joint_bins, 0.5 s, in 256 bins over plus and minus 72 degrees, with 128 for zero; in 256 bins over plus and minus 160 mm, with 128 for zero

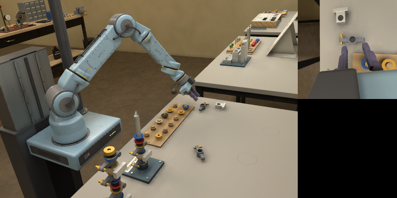R joints -65 47 -8 97 -83 30 110, 463 491 68, 66 12 -75, 18 -98 0, 34. Torso joints 540. Base. Camera 911 -698 666, -47 77 -43, 87 49 -9

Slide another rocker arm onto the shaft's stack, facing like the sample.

131 137 127 120 126 124 130 121 128 128 128 128
